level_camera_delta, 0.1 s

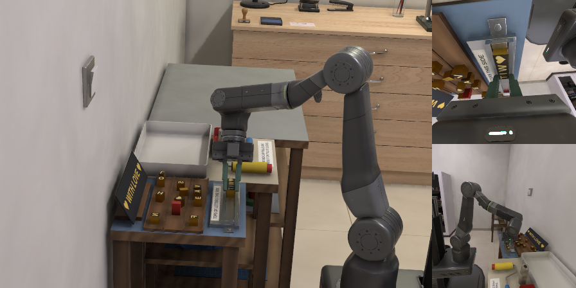R 77 869 1757, -2 84 -55, 100 0 -4, 22. Base. Camera 1711, 2 39 92, 100 -4 0

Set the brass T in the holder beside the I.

R500500501500500500511 B500500500
